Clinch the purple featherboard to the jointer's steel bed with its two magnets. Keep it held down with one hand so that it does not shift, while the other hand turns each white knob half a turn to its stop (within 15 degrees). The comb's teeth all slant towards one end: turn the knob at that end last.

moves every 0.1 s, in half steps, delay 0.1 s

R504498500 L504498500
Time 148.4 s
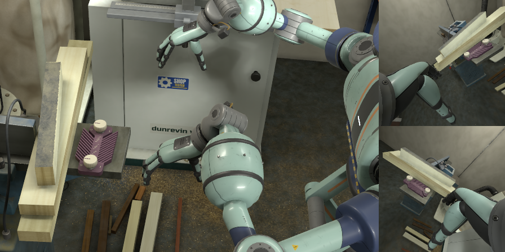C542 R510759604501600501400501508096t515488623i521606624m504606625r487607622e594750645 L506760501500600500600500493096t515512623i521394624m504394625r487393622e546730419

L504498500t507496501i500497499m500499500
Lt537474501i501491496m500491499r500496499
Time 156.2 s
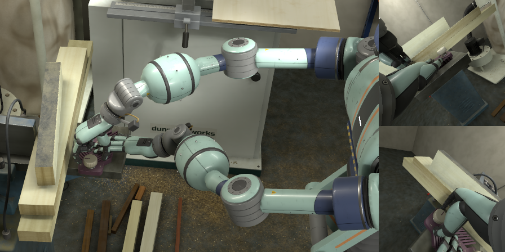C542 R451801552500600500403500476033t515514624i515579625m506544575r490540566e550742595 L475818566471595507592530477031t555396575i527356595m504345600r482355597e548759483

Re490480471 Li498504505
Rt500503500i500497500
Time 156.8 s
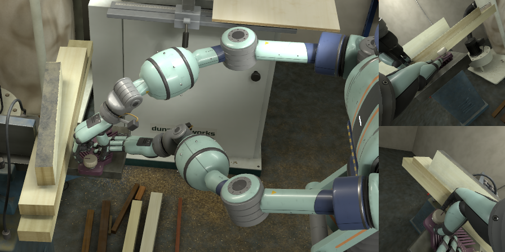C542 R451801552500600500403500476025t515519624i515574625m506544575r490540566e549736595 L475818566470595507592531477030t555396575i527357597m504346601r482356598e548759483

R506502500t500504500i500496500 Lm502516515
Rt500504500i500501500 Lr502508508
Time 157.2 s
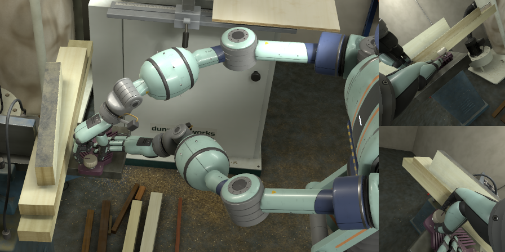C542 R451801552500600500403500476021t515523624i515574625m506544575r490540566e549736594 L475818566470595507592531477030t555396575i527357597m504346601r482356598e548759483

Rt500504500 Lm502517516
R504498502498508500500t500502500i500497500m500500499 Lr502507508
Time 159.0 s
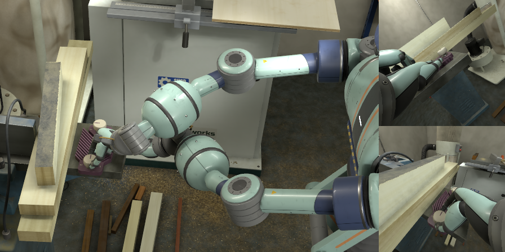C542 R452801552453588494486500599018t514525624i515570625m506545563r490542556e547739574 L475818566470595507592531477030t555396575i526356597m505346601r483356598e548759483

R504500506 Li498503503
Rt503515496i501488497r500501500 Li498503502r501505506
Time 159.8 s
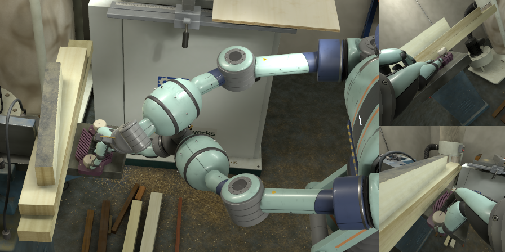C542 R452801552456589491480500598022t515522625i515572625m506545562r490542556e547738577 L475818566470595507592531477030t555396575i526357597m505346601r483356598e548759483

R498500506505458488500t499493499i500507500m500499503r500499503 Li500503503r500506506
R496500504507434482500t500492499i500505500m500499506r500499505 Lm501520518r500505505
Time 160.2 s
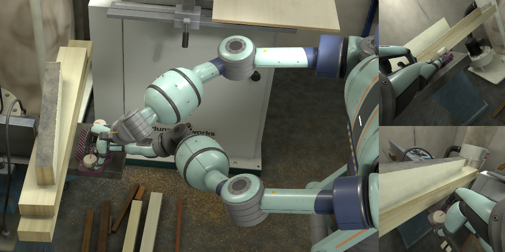C542 R451802552474594481440500580031t514514624i515578625m506544568r490541561e548735588 L475818566470595507592531477030t555396575i526357597m504346601r482356597e548759483

R498496500517416485500m500500506r500499504 Li500503504r501506506
R498498498519422489500r500500503 Li500504504r501505506
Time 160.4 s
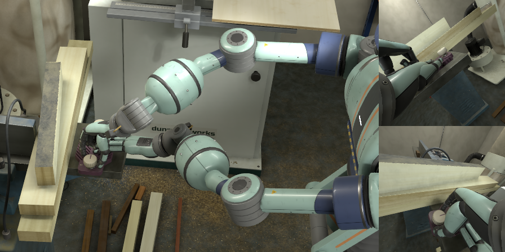C542 R451801552486597480418500558031t515515624i515578625m506544571r490540564e549734593 L475818566470595507592531477030t555396575i526357597m504346601r482355598e548759483

R498498498519424491500t500501500m500500503 Li501503504m501521518
R500500498520430493500 Lr500505505
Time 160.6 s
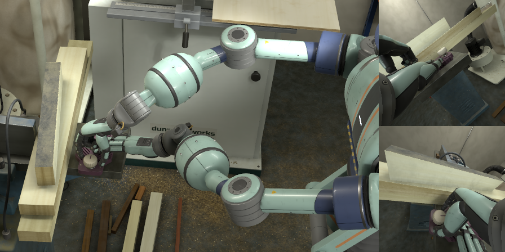C542 R451801552495599485405500532030t515515624i515577625m506544574r490540566e549734594 L475818566470595507592531477030t555396575i526357597m505346601r483355598e548759483

R502500500520432497500
R506500498518434499500 Lm501521518
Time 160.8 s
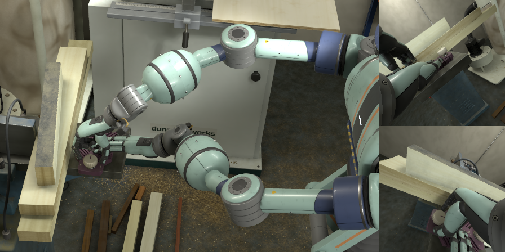C542 R451801552499600491400500507030t515516624i515577625m506544574r490540566e549734594 L475818566470595507592531477030t555396575i526357597m505346601r483356598e548759483

R506500498516444501500
R506500498512458503500 Li501503503
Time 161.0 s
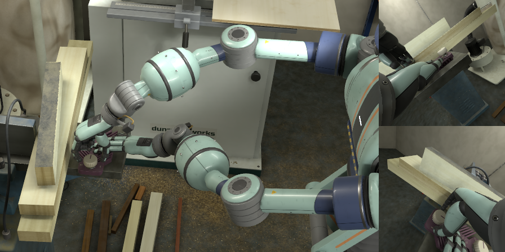C542 R451801552501600497401500486030t515516624i515577625m506544574r490540566e549735594 L475818566470595507592531477030t555396575i526357597m505346602r483356598e548759483

R506500500506478502500
hold
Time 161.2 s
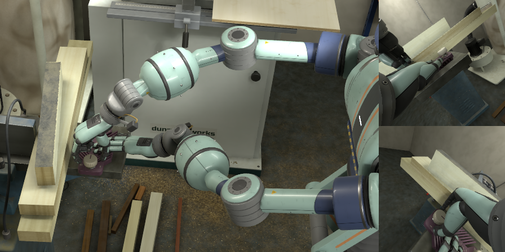C542 R451801552500600500403500476030t515516624i515577625m506544574r490540566e549735594 L475818566470595507592531477030t555396575i527357597m505346602r483356598e548759483

hold
R506498500502500500500
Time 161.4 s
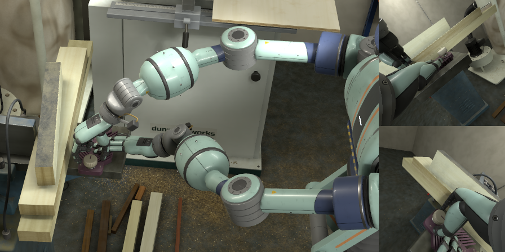C542 R451801552500600500403500476030t515516624i515577625m506544574r490540566e549735594 L475818566470595507592531477030t555396575i527357597m505346602r483356598e548759483

hold
R506498502500500500500t500503500i500497500 Li501502502m501521519
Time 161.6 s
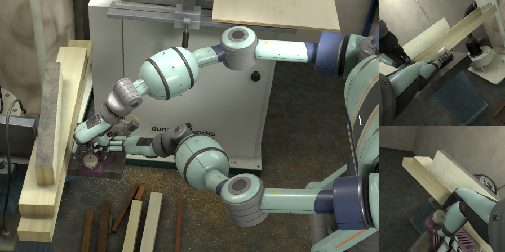C542 R451801552500600500403500476030t515516624i515577625m506544574r490540566e549735594 L475818566470595507592531477030t555396575i527357597m505346602r483356598e548759483

Rt500505500i500496500 Lr500504505
Ri500496500 Lm500522519
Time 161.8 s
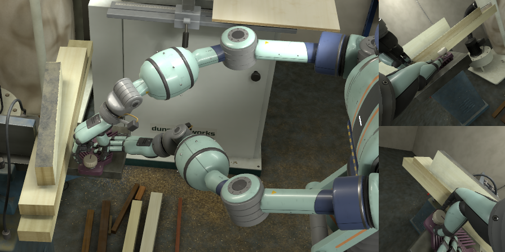C542 R451801552500600500403500476026t515518624i515575625m506544574r490540566e549735594 L475818566470595507592531477030t555396575i527357597m505346601r483355598e548759483

Rt500504500i500496500 Lm500521518
Rt500503500i500496500 Lm500522519
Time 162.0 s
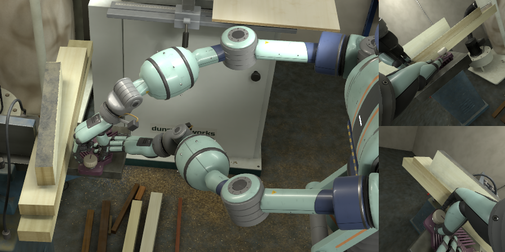C542 R451801552500600500403500476023t515520624i515574625m506544574r490540566e549735594 L475818566470595507592531477030t555396575i527357597m505346602r483355598e548759483

Rt500503500i500501500 Lm500521518r500504504
Rt500503500i500501500
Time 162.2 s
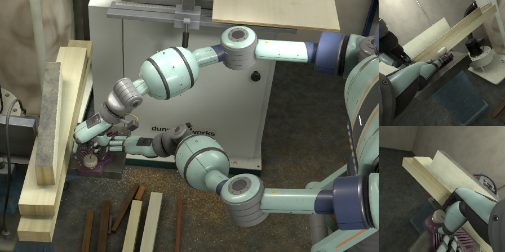C542 R451801552500600500403500476021t515523624i515574625m506544574r490540566e549735594 L475818566470595507592531477030t555396575i527357597m504346602r483355598e548759483

Rt500503500
Rt500503500 Li500502503m500522518
Rt500503500
Ri500496500
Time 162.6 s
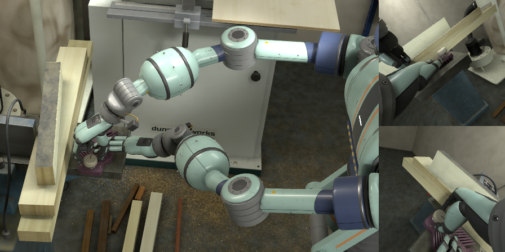C542 R451801552500600500403500476020t515524624i515574625m506544574r490540566e549735594 L475818566470595507592531477030t555396575i527356597m504346601r482355598e548759483

Rt501509498i501489498m500500498r500500498 Li501501502
Rt501516496i502482496m500500497r500500497 Li501501501
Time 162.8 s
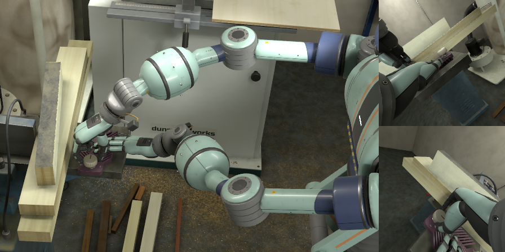C542 R451801552500600500403500476019t515525624i515573625m506544574r490540566e549735594 L475818566470595507592531477030t555396575i526356597m504346601r482355598e548759483

Rt501517495m500500497 Li501502502
R504500502498510500500t501518495i502482496m500500497r500500497 Li500503503m501522519
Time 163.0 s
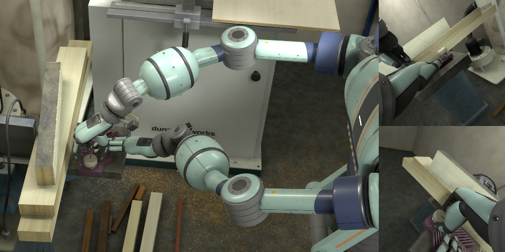C542 R451801552500600500403500476017t516526624i515572625m506544572r490541564e549735594 L475818566470595507592531477030t555396575i527356597m504346601r482355598e548759483

R504500502492528499500m500500497r500500497 Li501502501
R506500504486546499500m500500497 Lm501522519
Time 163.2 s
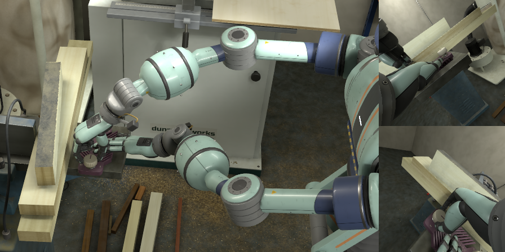C542 R451801552500600499402500482017t515526624i516571625m506544570r490541562e549735594 L475818566470595507592531477030t555396575i527357598m504347602r482356598e548759483

R506500506482560499500m500500497r500500497
R506502506482566501500 Li501501500r500503503
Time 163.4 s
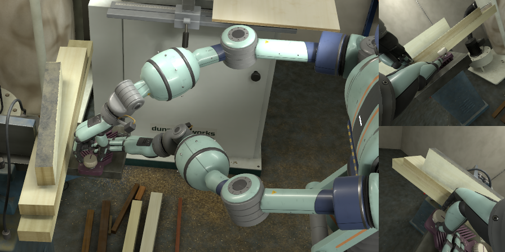C542 R451801552500600492400500501016t514526624i516572625m506544568r490541561e549734595 L475818566470595508592531477030t555396575i527357598m504347602r482356598e548759483

R506502506480570503500t503518495m500500497r500501497
R506502506480574505500 Li500501500
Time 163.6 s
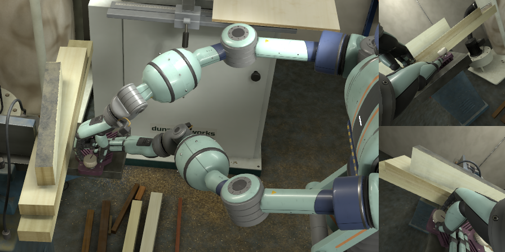C542 R451801552496599486403499526016t514526624i516572625m506544567r490541559e549733594 L475818566470595508592531477030t555396575i527357598m505347602r482356598e548759483

R506502506481576509500m500500497r500501498 Li500501499
R508502505481582513500 Li500500499
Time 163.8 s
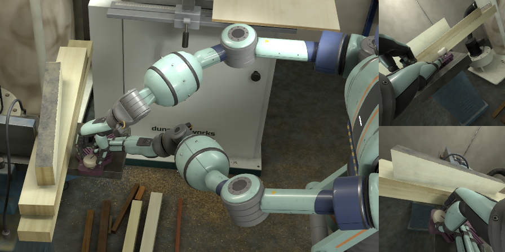C542 R451801552488598481414500552017t515526624i516571625m506544565r490541557e549733592 L475818566470595508592531477030t555396575i527357598m505347602r482356598e548759483

R508504503481588517500 Li500500498
R510504501483590521500m500501499r500501499 Li501499497
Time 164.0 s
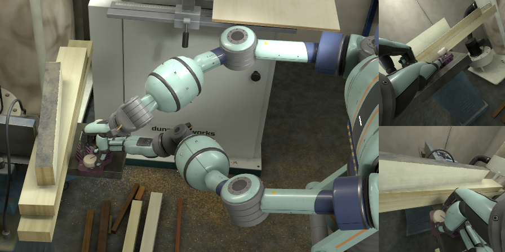C542 R452801552476595480435500576017t515525624i516571625m506544563r490542557e548734588 L475818566470595508592531477030t555396575i527357598m505346602r482356598e548759483

R510504501489584523500 Li501498496r500502503
R508502501493562516500 Li501497495m500523519
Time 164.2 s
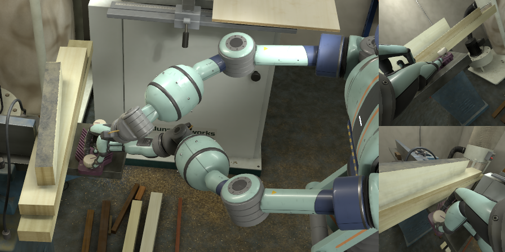C542 R452801552462591485462500593017t515525624i516570625m506544563r490542556e547737580 L475818566470595508592531477030t555396575i527356597m505346601r482355597e548759483

R508502503497538510500 Li501497494
R506502506498518504500 Li501497493
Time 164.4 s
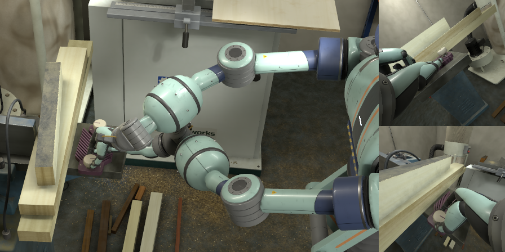C542 R452801552455589492482500598018t515525624i516570625m506545563r490543556e547738575 L475818566470595508592531477031t555396575i527356596m505346601r483355597e548759483

Li500497493
Li500499498m500524520
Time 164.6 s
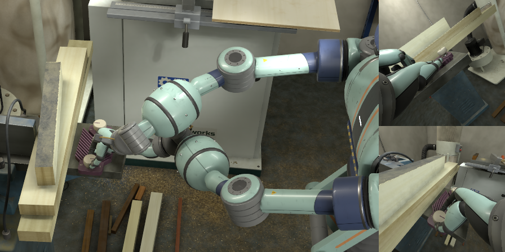C542 R452801552454588494487500599018t515524624i516570625m506545563r490543556e547738574 L475818566470595507592531477032t555396575i528354593m504346601r482355597e549759483

Li499502503
R504500504 Li499505507
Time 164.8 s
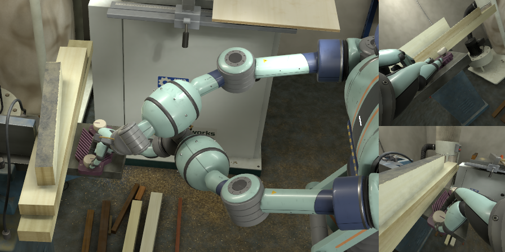C542 R452801552454588494487500599018t515524624i516570625m506545563r490543556e547738574 L475818566470595507592531477032t555396575i528352590m504346601r482355597e549759483

Rt503519495i501485496 Li499503505
Lm500525520r500504503
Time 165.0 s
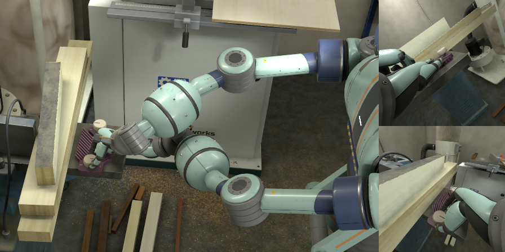C542 R452801552454588494487500599018t515525624i516570625m506545563r490543556e547738574 L475818566470595507592531477031t555396575i527356595m504346601r482355597e549759483

Li500501502m500525521
Rt503514496i501489497 Li500501501r500503502
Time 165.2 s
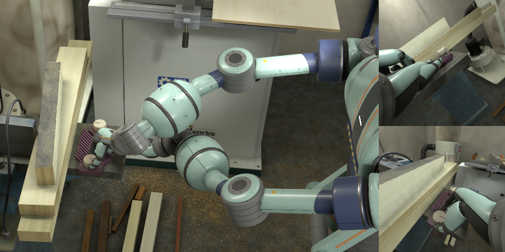C542 R452801552454588494487500599018t515525624i515570625m506545563r490543556e547738574 L475818566470595507592531477031t555396575i527355596m504346601r482355597e549759483

R504500506500496500500t501505499i501496499 Lr500504504
R504502506500494498500t500499500i500501500 Lr500502502
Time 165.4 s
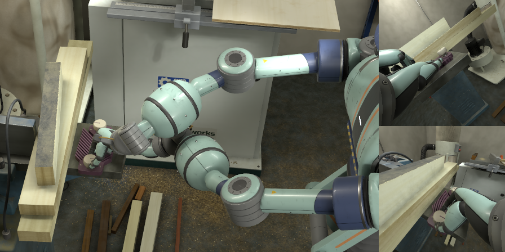C542 R452801552454588494487500599018t515524624i515570625m506545563r490543556e547738574 L475818566470595507592531477031t555396575i527356596m504346601r482355597e548759483

R504500506500492496500 Li500502502m501526521
R502500504500490496500i500501500
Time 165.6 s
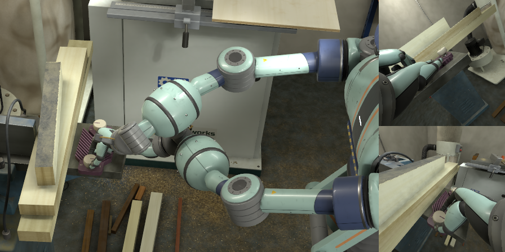C542 R452801552454589493484500599021t516522624i516571625m506545563r490543556e547738576 L475818566470595507592531477031t555396575i527356596m504346601r482355597e548759483

R502498504500488496500t499501500i500502500 Lr500501502
R502494504502486496500t499499500i500504500
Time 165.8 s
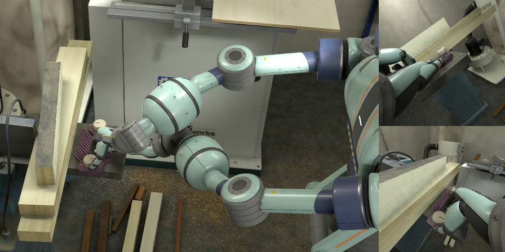C542 R452801552456589491481500598022t516521624i515571625m506545563r490543556e547737577 L475818566470595507592531477030t555396575i527356596m504346601r482355597e548759483

R502482504502476494500t499494499i500507500m500499503r500499503 Li500502502r500502503
R500470504503464490500t500492499i500506500m500499507r500498506 Lm501526521r500503504
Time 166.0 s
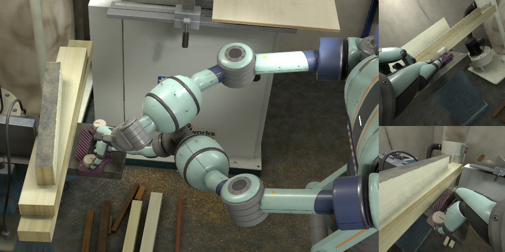C542 R452801552458590490475499597024t515520625i515574625m506545563r490543556e547736580 L475818566470595507592531477030t555396575i527356596m504346601r482355597e548759483

R499460514507450486500t500494500m500499509r500497506
R498460528509438481500t500498500r500499506 Li500502503m501527521
